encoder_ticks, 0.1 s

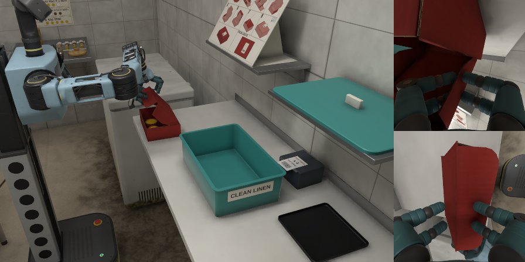R joints 94 18 -85 98 76 -92 -101, 490 -2 1023, 31 0 -95, -95 0 -31, 41, tips 19 -29 113, 19 29 113, -19 28 113, -19 -29 113. L joints 6 42 -31 124 -163 28 123, 525 94 960, 81 -53 -25, 51 85 -17, 6, tips 18 11 109, 19 -11 109, -19 -12 109, -19 10 108. Torso joints 697. Base. Camera 232 -1380 1602, 28 83 -48, 94 -33 -1
3113,2257,1076,3162,2917,1002,898,41,19,-29,113,19,29,113,-19,28,113,-19,-29,113,2115,2528,1701,3457,192,2369,3450,6,18,11,109,19,-11,109,-19,-12,109,-19,10,108,697,0,0,2048

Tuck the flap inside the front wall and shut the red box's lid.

3113,2257,1076,3162,2917,1003,898,42,19,-29,113,19,30,114,-19,29,113,-19,-29,112,2115,2527,1701,3456,193,2368,3449,29,18,25,109,19,-22,109,-19,-22,109,-19,22,109,697,0,0,2048
